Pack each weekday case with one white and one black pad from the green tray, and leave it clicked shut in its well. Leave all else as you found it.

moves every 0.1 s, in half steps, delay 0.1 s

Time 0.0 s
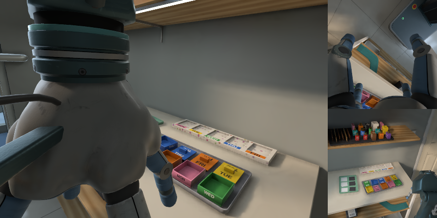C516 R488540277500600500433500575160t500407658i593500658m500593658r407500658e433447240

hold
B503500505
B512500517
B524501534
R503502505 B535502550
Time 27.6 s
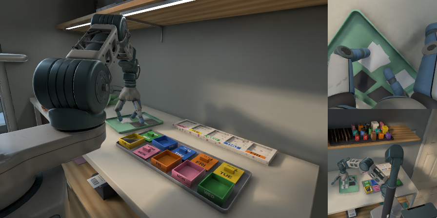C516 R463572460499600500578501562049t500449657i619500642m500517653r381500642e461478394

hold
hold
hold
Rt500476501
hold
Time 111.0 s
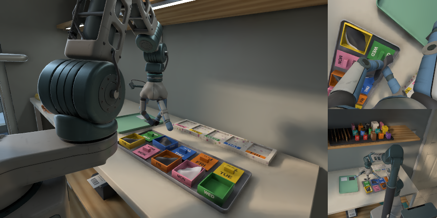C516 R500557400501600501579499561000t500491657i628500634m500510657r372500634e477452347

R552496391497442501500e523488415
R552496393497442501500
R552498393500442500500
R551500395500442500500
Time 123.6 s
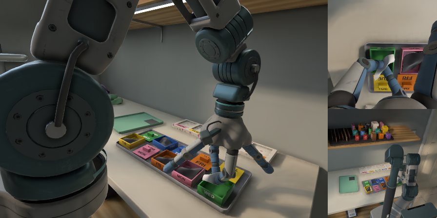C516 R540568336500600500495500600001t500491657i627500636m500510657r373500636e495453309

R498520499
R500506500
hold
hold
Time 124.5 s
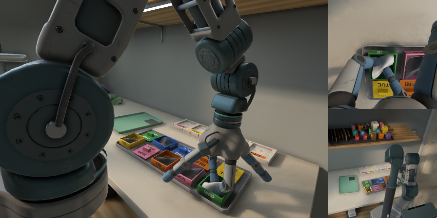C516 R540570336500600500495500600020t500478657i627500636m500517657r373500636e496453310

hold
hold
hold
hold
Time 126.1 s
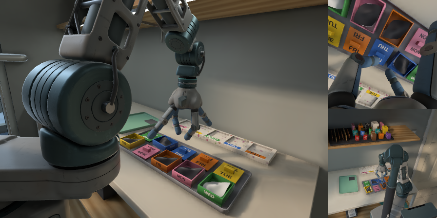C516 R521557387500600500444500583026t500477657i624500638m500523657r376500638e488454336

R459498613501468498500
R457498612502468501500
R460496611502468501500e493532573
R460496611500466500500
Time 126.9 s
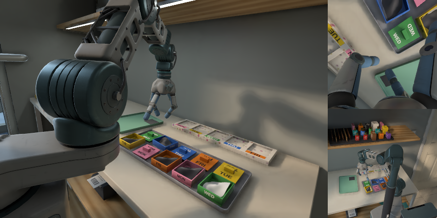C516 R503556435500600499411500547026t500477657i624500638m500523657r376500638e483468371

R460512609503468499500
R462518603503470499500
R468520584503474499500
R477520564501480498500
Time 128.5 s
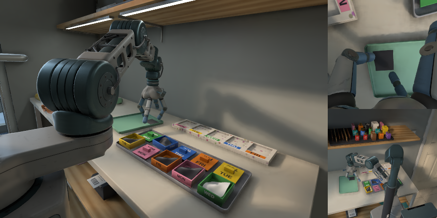C516 R492571456500600500402500520055t500463657i624500638m500537657r376500638e476483389

R499516496
hold
hold
R500504500t500509500i504500495m500492500r496500496
hold
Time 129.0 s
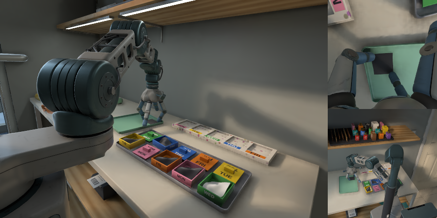C516 R492572455500600500402500520052t500465657i625500637m500535657r375500637e477483389

hold
hold
Rm500499501
hold
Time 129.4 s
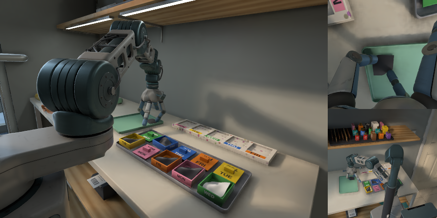C516 R492572455500600500402500520037t500472657i628500634m500528657r372500634e477483389

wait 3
Rt500510503m500493501
hold
Rt500511501m500493501
Rt500513497m500493500
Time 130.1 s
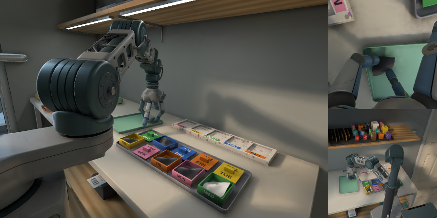C516 R493572455501600500402500520023t500481659i628500634m500523658r372500634e477483389

Rm500493500
Rm500492499
Rm500492499
Rm500493499
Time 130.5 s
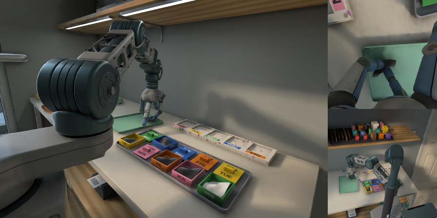C516 R492572455500600500402500520001t500492656i628500634m500512657r372500634e476483389

hold
hold
hold
R503474497500504500500
R506444487500508500500
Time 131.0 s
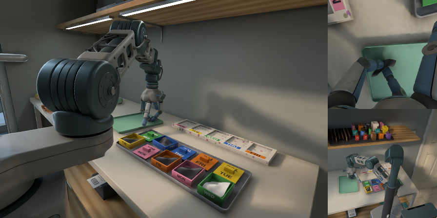C516 R492572455500600500402500520001t500491657i628500634m500511658r372500634e477482388

R516432459500518500500
R529442425500528500500
R540464402500534500500e528444414
R543484392500534500500
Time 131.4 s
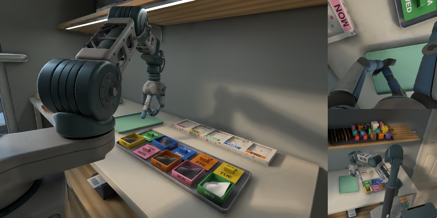C516 R497559442501600501407500538001t500491657i628500634m500511658r372500634e480470375

R544494390499534502500
R543496392497532501500
R543498392497532501500
R544498390497534501500
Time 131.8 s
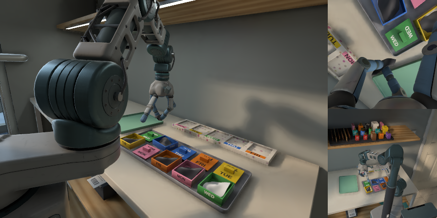C516 R507558419500600501419500559001t500491657i628500634m500511658r372500634e484461357

R544498390499534502500
R544498390500534500500
R542496392498532499500
R543496392497532501500
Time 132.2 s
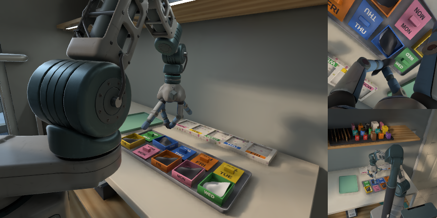C516 R515558398500600501434500575001t500491657i628500634m500511658r372500634e487455340

R544498390499534502500
R544498390500534500500
R542498392498532499500
R543498392497532501500
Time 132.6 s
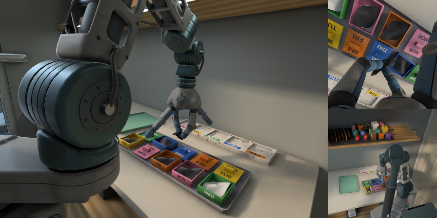C516 R525557372501600501457499590001t500491657i628500634m500511658r372500634e488452324

R544502390497534501500
R544504390500534500500
R542512396500532500500
R540522404500530500500e515506454
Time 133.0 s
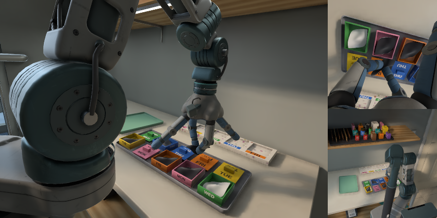C516 R533557352500600501478499597001t500491657i628500634m500511658r372500634e489450312

R533526418498526499500e518508464
R524522438498520499500
R513514466
R504506489500504500500
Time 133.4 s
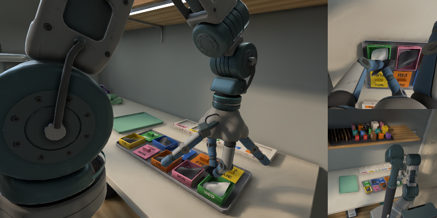C516 R539562336500600500495500600001t500491657i628500634m500511658r372500634e492452306

R500500500
hold
hold
hold
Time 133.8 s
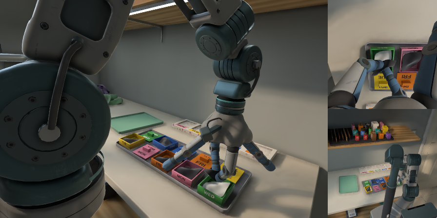C516 R540563336500600500496500600001t500491657i628500634m500511658r372500634e492452306

R500516500
R498534499498498499500
R499540497
R500532500
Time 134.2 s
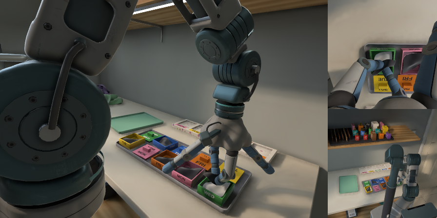C516 R540568336500600499495501600001t500491657i628500634m500511658r372500634e495453308

R500518500
hold
hold
hold
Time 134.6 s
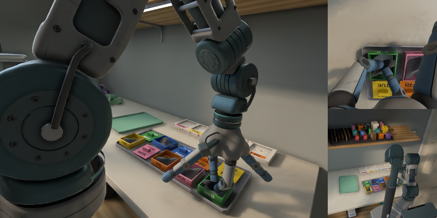C516 R540571336500600500495500600001t500491657i628500634m500511658r372500634e496454309

Rt500487500m500507500
hold
Rm500507500
Rm500507500
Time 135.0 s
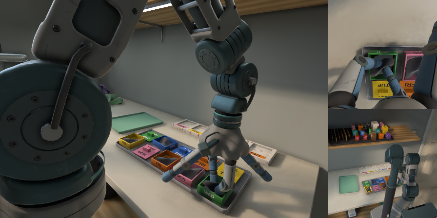C516 R540571336500600500495500600019t500479657i628500634m500516658r372500634e496454309

Rm500508500
hold
hold
hold
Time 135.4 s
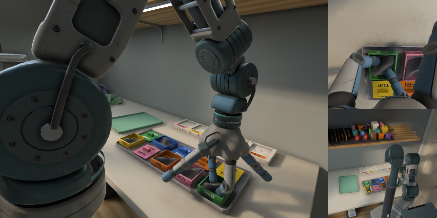C516 R540571336500600500495500600027t500478657i628500634m500524658r372500634e496454309

hold
R501476503500506500500i496500504m500498499r504500504
R506452506500514500500t500499501m500499500
R519450519500528500500
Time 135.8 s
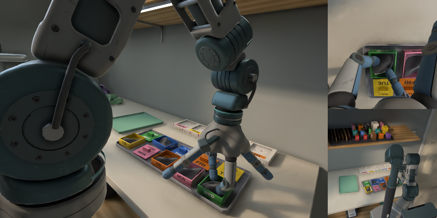C516 R540564337500600500502500600027t500477658i625500637m500523657r375500637e494452308

R530464531500544500500
R540478540500552500500
R543488541500552500500
R543496543500552500500
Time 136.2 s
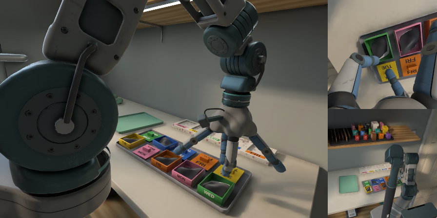C516 R548560344500600500534500594027t500477658i625500638m500523657r376500638e497454313

R545498544500552500500
R541500541501550498500
R537500535501544498500
R522500522501526498500
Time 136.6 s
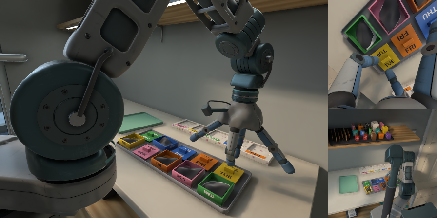C516 R557560353500600500567500574027t500477658i624500638m500523658r376500638e503457321

hold
hold
hold
hold
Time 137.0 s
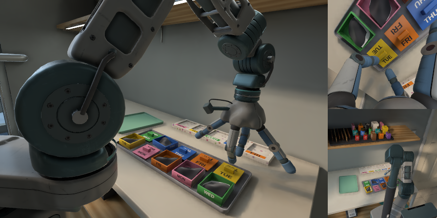C516 R557560353501600500568500574027t500477658i624500638m500523658r376500638e504458322

Rt500490503i495500504m500510503r504500504
Rt500467506i486500511m500533507r514500511
Rt500448503i476500516m500554503r524500516
Rt500446497i475500515m500557497r526500515
Rt500461493i481500510m500542493r519500510
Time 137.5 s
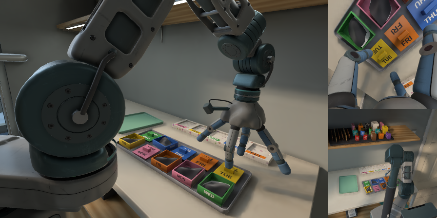C516 R557560353501600500568500574108t500435664i608500650m500562664r392500650e504457322

Ri490500505
Rm500509497
hold
Rt500504500i501500498m500501498r499500498
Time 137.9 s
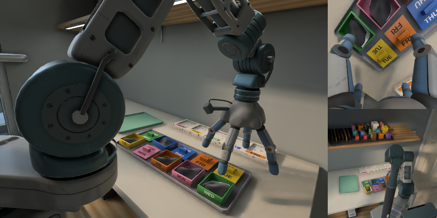C516 R557560353501600500568500574160t500406657i594500657m500593657r406500657e504457322

Rt500514503i493500502m500491503r507500502
Rt500532507i482500506m500482506r518500506
Rt500532505i482500505m500482505r518500505
Rt500533501i482500504m500482504r518500504
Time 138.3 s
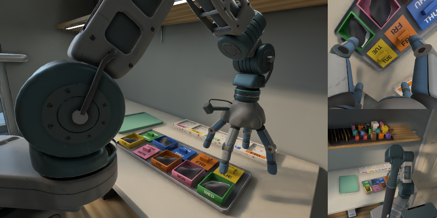C516 R557560353501600500568500574125t500435663i580500661m500579662r420500661e504457322

Rt500532497i481500503m500481503r519500503
Rt500529495i481500502m500481502r519500502
Rt500519495i481500501m500481501r519500501
Ri481500500m500481500r519500500
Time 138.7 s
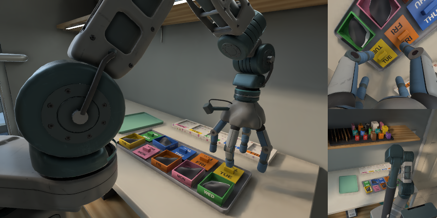C516 R557560353501600500568500574072t500469660i561500664m500560664r439500664e504457322

Ri482500499m500482499r518500499
Ri482500498m500482498r518500498
Ri482500497m500482497r518500497
Ri483500496m500485496r517500496
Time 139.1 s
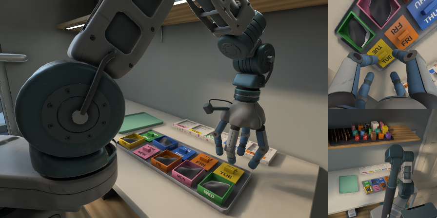C516 R557560353501600500568500574043t500474657i537500663m500536663r463500663e504457322

R497502501t500498500i491500495m500493494r509500495
R494512500r503500496
R487524500501500503500
R486534498
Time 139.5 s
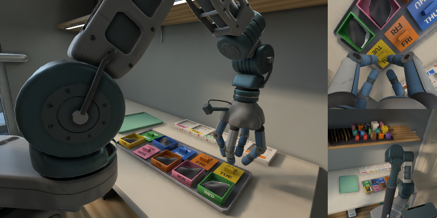C516 R556562353500600500568500574037t500472657i528500658m500528658r472500658e504458322

R490536499
R494532500
R497524501
R498514499
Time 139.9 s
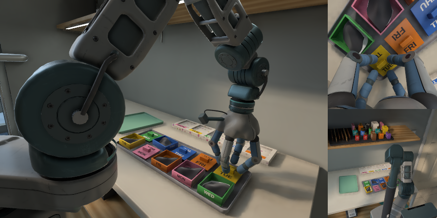C516 R554569353499600500568500574038t500472657i528500658m500528657r471500657e506460323

hold
hold
hold
Rt500506500i494500500m500495500r506500500
Rt500512500i488500500m500489500r512500500
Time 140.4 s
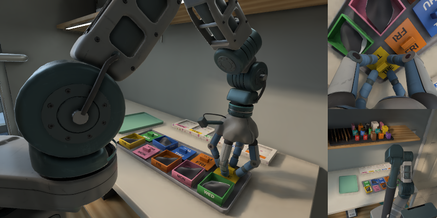C516 R554570353500600500568500574036t500473657i527500658m500528657r472500657e506460324

Rt500512500i488500500m500489500r512500500
Rt500511500i494500500m500489500r509500500
Rt500505500i500500499m500496501r500500499
R500504500t500503500i500500498m500496500
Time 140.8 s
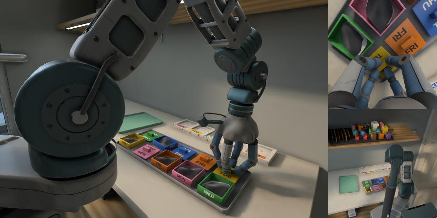C516 R554569353500600500568500574011t500486658i523500660m500516657r478500660e506460323

Rt500503498i489500496m500497498r510500496
Rt500509495i480500492m500488493r520500492
Rt500514492i473500487m500481488r527500487
Rt500515492i471500485m500480488r529500485
Rt500514492i472500485r528500485
hold
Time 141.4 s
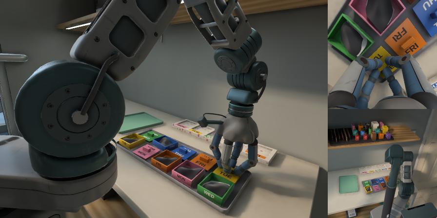C516 R554569353500600500568500574006t500488657i521500659m500513656r479500659e506460323

hold
R492472504
R479444512
R448442529
R419460547
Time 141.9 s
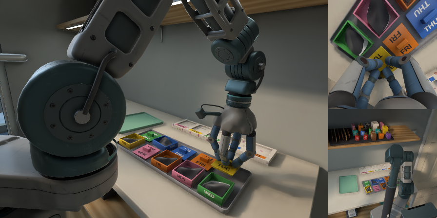C516 R549561356500600501568500574006t500488657i521500659m500513656r479500659e500455322

R401480558
R397492559e448484510
R397500559e456488513
R397502559500500500500
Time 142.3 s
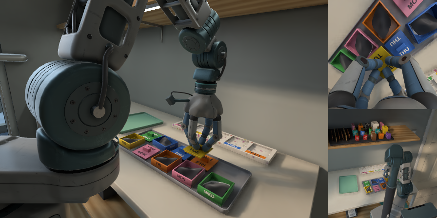C516 R528558368500600500568500574006t500488657i521500659m500513656r479500659e488451325

R396502561
R397504559
R399502560
R399502560m500482489
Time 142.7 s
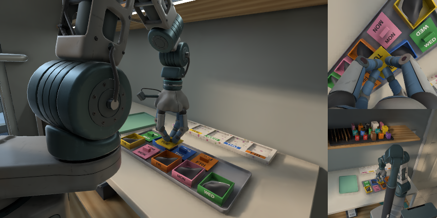C516 R503559383501600500568499574006t500488657i521500659m500513656r479500659e480449330

R399502558
R404504555
R419502547
R438500537
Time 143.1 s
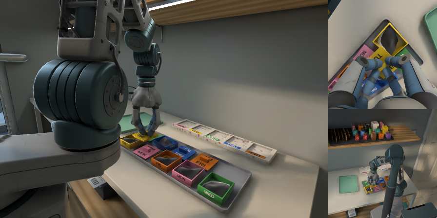C516 R484560393501600500568500574006t500488657i521500659m500513656r479500659e473449338

R466500520
R487500506
hold
hold
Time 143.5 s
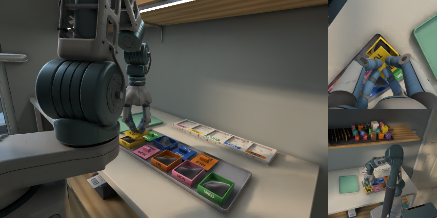C516 R481560395500600500568500574006t500488657i521500659m500513656r479500659e472449339

R487510500500496500500
R475520500500492500500
R477526499
R490528499
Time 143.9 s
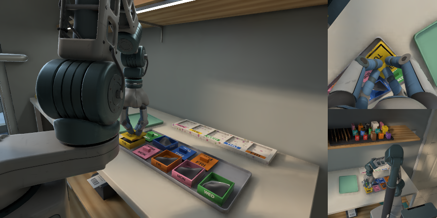C516 R478564395500600500565500576006t500488657i521500659m500513656r479500659e471449342

R498526499
R498524499
R501528498
R501534498m500481488
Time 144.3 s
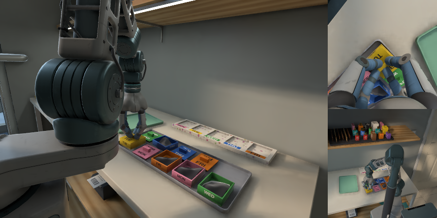C516 R477566395500600501565499576006t500488657i521500658m500513656r479500658e471450344

R501536498
R501536498497500501500
R501502504500500500500
hold
